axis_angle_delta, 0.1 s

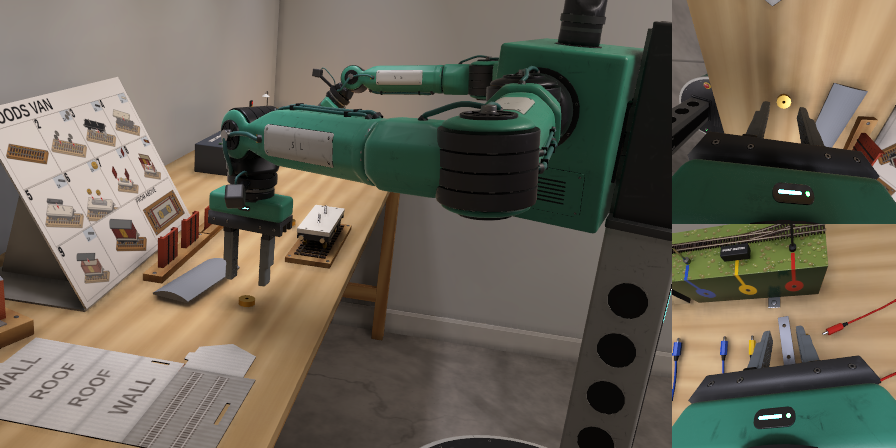R 843 -433 51, 58 27 -77, 41 -91 -1, 36. L 364 542 52, 0 0 -100, 98 17 0, 41. Base. Camera -179 1354 463, 42 -85 -32, -88 -47 8

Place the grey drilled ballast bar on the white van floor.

right position: 0.1 0.0 -1.0; rotation: -0.27 -0.62 -0.74 0.7
left position: 0.0 0.0 0.0
